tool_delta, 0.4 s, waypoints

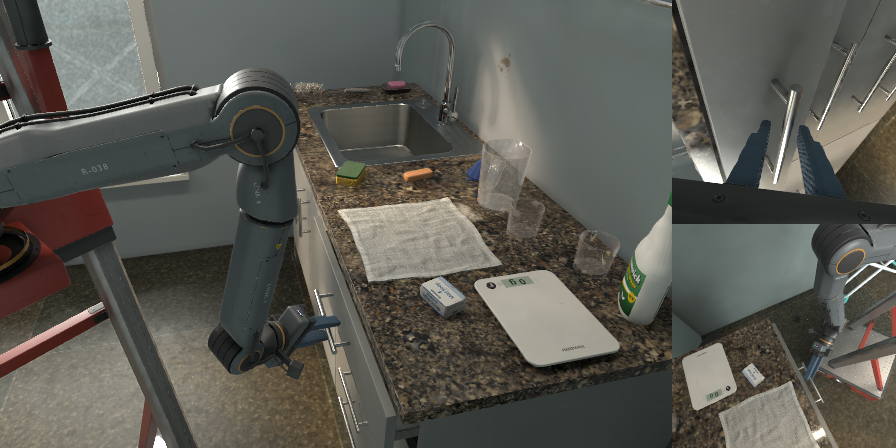R -18 790 793, 58 49 65, -55 82 -14, 34. Camera 1596, 0 55 84, 100 0 0

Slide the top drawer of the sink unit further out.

R500500505500500500466
